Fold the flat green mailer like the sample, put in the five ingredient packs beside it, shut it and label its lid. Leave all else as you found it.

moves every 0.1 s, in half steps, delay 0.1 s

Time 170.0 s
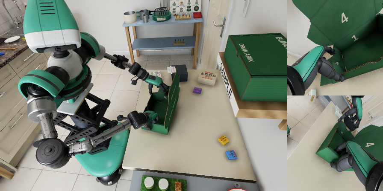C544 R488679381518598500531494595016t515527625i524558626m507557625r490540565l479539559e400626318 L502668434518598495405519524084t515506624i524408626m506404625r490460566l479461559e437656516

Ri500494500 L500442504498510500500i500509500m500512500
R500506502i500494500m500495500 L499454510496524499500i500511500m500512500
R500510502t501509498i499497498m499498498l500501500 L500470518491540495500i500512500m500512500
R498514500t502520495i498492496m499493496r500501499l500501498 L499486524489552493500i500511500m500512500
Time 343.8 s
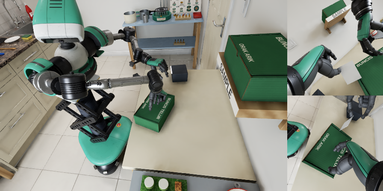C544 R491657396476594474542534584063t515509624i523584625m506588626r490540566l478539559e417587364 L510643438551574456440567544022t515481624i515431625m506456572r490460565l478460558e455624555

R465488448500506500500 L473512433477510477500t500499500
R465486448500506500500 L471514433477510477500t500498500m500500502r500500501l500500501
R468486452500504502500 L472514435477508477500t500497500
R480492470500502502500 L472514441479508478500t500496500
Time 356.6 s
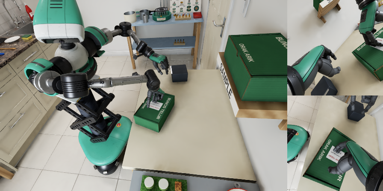C544 R490663409474593475545534582061t515509624i523585626m506585625r490540566l478539559e420589368 L513648457533590473429543556017t515475624i515431625m507457574r490460566l478461559e448613564

R500508498
Rm500502501
hold
Rm500503501
Ri501501499m500504501
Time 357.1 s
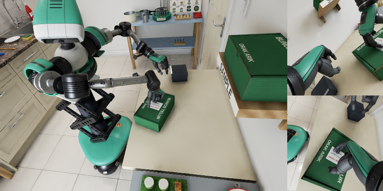C544 R491664410475594476545533583059t515509625i524584625m506582625r490540566l478539559e420589368 L512648457533590473429543556017t515475624i515431625m507457574r490460566l478461559e448613564

hold
R500504496
R501492494m500505502
R505478491i499500501
R520480481
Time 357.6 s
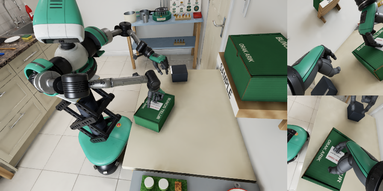C544 R491663409475594476545534583061t515509625i524585625m507586626r490540566l478539559e420589368 L513648457533590473429543557017t515475624i515431625m507457574r490460566l478461559e448613564

R533492474m500499499
R531506476m500498499
R522514485m500498499
R509518493
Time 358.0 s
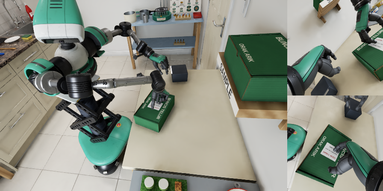C544 R497663404474593476545534583061t515509624i523585626m507585625r490540566l478539559e423593372 L513648457533590473429543557017t515475624i515431625m507457574r490460566l478461559e448613564

R502518498
hold
hold
hold
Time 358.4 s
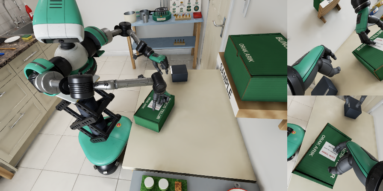C544 R498664404475594476545533583059t515509624i523584626m507583624r490540566l478539559e423594372 L512648458534590473430543556017t515475624i515431625m507457574r490460566l478461559e448613564

Ri501501500
Rm499503502
hold
Ri501501499m499504502
Ri500501499
R500506496i500501500m499505502
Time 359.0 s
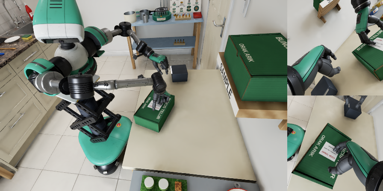C544 R498664404475594476545533583059t515509625i524584625m506582625r490540566l478539559e423594372 L512648458533590473429543556017t515475624i515431625m507457574r490460566l478461559e448613564

R498486496
R497464492498502500500i500500501m499506502
R487454477501510496500m500502500
R473460459503518492500m501498499
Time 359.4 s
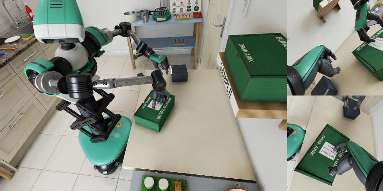C544 R497658402475594477548533581062t515509625i524585626m505588627r490540566l478539559e420590369 L513648457533590473429543557017t515475624i515431625m507457574r490460566l478461559e448613564

R458472437506526487500
R450478424510530483500
R447482416510534481500
R445482416510534481500m500499500e398480426
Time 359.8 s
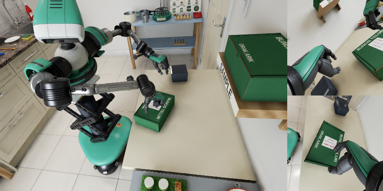C544 R489654389482597485565523572061t515509624i524585626m506585626r490540566l478539559e408584355 L513648457533590473430543557017t515475624i515431625m507457574r490460566l478461559e448613564

R445482418510534483500e391484437
R446484420510534483500
R450486426510530483500
R458488435508526485500
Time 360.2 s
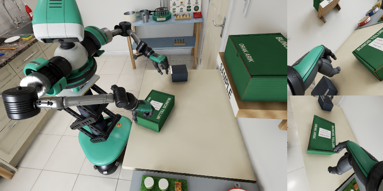C544 R477650370495600497585506552061t515509624i524585626m506584626r490540566l478539559e379582339 L513648457533590473430543557017t515475624i515431625m507457574r490460566l478461559e448613564

R472492455505518491500
R485496476503510496500
R493498491
R498498498500502500500
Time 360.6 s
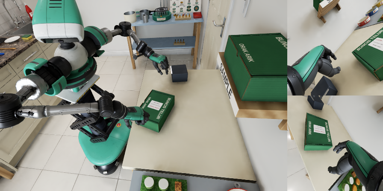C544 R473649363500600500590500544061t515509624i524585626m506584626r490540566l478539559e370584336 L513648457533590473429543557017t515475624i515431625m507457574r490460566l478461559e448613564

hold
hold
hold
hold
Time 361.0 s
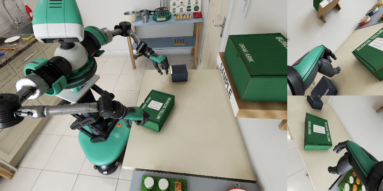C544 R473649363500600500590500544061t515509624i524585626m506584626r490540566l478539559e370584336 L513648457533590473429543557017t515475624i515431625m507457574r490460566l478461559e448613564

hold
hold
hold
hold
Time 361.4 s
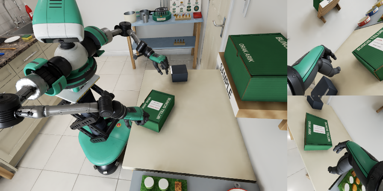C544 R473649363500600500590500544061t515509624i524585626m506584626r490540566l478539559e370584336 L513648457533590473429543557017t515475624i515431625m507457574r490460566l478461559e448613564

done
